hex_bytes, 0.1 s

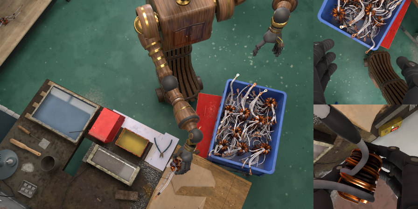R 7 1572 200, -43 66 -62, 54 -37 -76, 40, tips 0 -28 143, 23 22 146, 0 30 146, -23 24 146. L 509 1367 796, -9 94 -32, -98 -14 -14, 103, tips 0 62 146, 23 -58 147, 0 -58 147, -23 -58 147. Camera 1891, -6 94 35, 100 7 0

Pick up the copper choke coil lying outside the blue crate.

8897877C88AE83B8A8CCA8008008008008008008008008008008008007CC8388727BA7E57494DE8007EB802800824801800824801800824801
